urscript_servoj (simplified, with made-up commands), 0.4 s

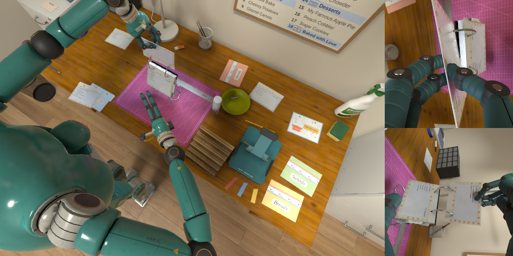R joints 26 81 -37 131 -18 8 94, 397 -123 283, 46 88 -15, 17 8 98, 120, tips 0 -69 145, 12 68 146, -12 68 147. L joints 92 23 -38 56 67 -95 34, 620 9 337, 23 -26 -94, -95 14 -27, 0, tips 0 3 143, 12 -7 147, -12 1 145. Torso joints 485. Base. Camera 218 -458 948, 28 20 -94, 55 -83 -1
right: servoj([0.4464, 1.4055, -0.6380, 2.2887, -0.3224, 0.1401, 1.6482])
right: rq_move(12)
right: set_thumb([0.000, -0.069, 0.145])
right: set_index([0.012, 0.068, 0.146])
right: set_middle([-0.012, 0.068, 0.147])
left: servoj([1.6057, 0.4040, -0.6677, 0.9710, 1.1772, -1.6575, 0.6011])
left: rq_move(255)
left: set_thumb([0.000, 0.003, 0.143])
left: set_index([0.012, -0.007, 0.147])
left: set_middle([-0.012, 0.001, 0.145])
set_torso([0.485])
set_base([0.000, 0.000, 0.0000])

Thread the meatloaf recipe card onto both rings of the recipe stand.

right: servoj([0.4476, 1.4056, -0.6394, 2.2894, -0.3227, 0.1389, 1.6485])
left: servoj([1.6960, 0.3304, -0.6737, 0.7092, 1.1682, -1.6007, 0.4672])
left: set_thumb([0.000, -0.007, 0.137])
left: set_index([0.012, 0.005, 0.141])
left: set_middle([-0.012, 0.008, 0.141])
set_base([0.000, 0.000, -0.0001])
